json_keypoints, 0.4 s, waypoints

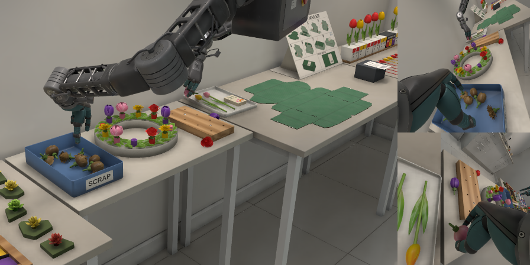R 418 -317 73, 41 -4 -91, -44 86 -24, 21, tips 15 22 124, 15 70 125, 6 45 64, -10 42 57. L 418 398 166, 0 -1 -100, -32 95 -1, 48, tips 15 -4 124, 15 -89 125, 6 -44 74, -10 -41 66. Base. Camera -508 1560 866, 38 -82 -43, -90 -44 4
{"right": {"points": [368.0, -311.5, 181.7, 426.7, -334.5, 77.5, 408.7, -299.2, 67.6], "thumb": [15.4, 21.6, 124.2], "index": [15.3, 70.3, 125.0], "middle": [6.3, 44.6, 63.7], "ring": [-10.1, 42.4, 56.5]}, "left": {"points": [417.7, 399.0, 286.2, 407.2, 430.3, 165.9, 428.7, 366.2, 166.4], "thumb": [14.8, -3.7, 124.3], "index": [15.1, -89.2, 125.0], "middle": [6.4, -43.6, 73.9], "ring": [-9.8, -40.5, 65.6]}, "base": [0.0, 0.0, 0.000]}

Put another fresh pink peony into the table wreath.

{"right": {"points": [349.8, -267.6, 184.1, 400.8, -283.2, 75.9, 392.2, -260.0, 71.4], "thumb": [16.3, 33.3, 122.3], "index": [16.9, 59.7, 123.3], "middle": [6.3, 44.1, 65.0], "ring": [-10.1, 42.0, 57.4]}, "left": {"points": [417.7, 398.9, 286.5, 407.2, 430.2, 166.3, 428.6, 366.1, 166.7], "thumb": [14.8, -3.3, 124.3], "index": [15.2, -89.9, 125.7], "middle": [6.5, -43.6, 73.8], "ring": [-9.8, -40.2, 65.4]}, "base": [-0.1, 0.0, 0.000]}
